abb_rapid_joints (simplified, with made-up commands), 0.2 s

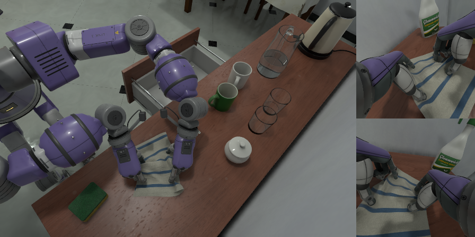R joints 127 -16 -93 74 -127 97 -51, 535 208 857, 17 23 -96, 82 -57 1, 28, tips 16 17 126, 16 77 127, 6 44 71, -10 40 63. L joints -32 121 53 79 140 -51 -35, 584 286 855, -17 -22 -96, -78 62 0, 57, tips 16 2 124, 15 -96 126, 6 -44 74, -10 -41 66. Torso joints 280. Camera 728 101 1545, -32 41 -85, 70 71 8
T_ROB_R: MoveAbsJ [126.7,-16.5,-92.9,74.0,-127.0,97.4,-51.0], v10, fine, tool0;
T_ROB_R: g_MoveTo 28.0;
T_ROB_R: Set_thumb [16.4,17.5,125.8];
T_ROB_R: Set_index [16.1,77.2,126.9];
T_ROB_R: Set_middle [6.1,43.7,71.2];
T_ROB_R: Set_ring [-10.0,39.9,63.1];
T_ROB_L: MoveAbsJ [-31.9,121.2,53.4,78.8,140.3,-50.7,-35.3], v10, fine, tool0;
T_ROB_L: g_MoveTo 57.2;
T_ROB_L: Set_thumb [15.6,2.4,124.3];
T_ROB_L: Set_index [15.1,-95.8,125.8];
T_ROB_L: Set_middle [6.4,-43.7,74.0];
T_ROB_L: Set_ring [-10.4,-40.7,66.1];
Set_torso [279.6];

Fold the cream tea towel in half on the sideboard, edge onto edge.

T_ROB_R: MoveAbsJ [126.4,-16.6,-93.2,73.7,-127.0,97.1,-51.1], v20, fine, tool0;
T_ROB_R: g_MoveTo 20.6;
T_ROB_R: Set_thumb [15.4,26.5,122.8];
T_ROB_R: Set_index [16.1,67.2,123.9];
T_ROB_R: Set_middle [6.1,43.7,68.9];
T_ROB_R: Set_ring [-10.0,39.9,60.8];
T_ROB_L: MoveAbsJ [-32.1,121.3,53.4,78.6,140.3,-50.7,-35.4], v10, fine, tool0;
T_ROB_L: Set_thumb [15.4,2.5,124.3];
T_ROB_L: Set_index [15.4,-96.3,125.2];
T_ROB_L: Set_middle [6.4,-43.7,74.1];
T_ROB_L: Set_ring [-10.4,-40.7,66.2];
